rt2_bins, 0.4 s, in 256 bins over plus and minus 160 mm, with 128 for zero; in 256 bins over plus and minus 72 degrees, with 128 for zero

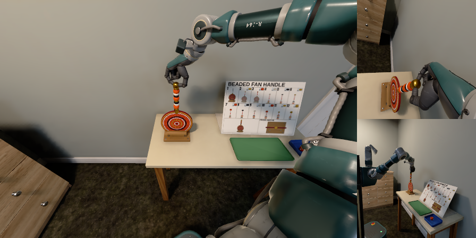R 560 -233 312, -2 0 -100, 88 47 -2, 12, tips 17 28 106, 18 65 108, 6 45 63, -10 42 56, -22 41 51. Base. Head -25 42. Camera 128 -41 555, 67 -31 -67, -42 -91 0

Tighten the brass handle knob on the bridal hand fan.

0 128 126 129 128 128 118 255 128 128 128 128 128 128 128 128 128 128 128 128 128 128 128 128 128 128 128 128
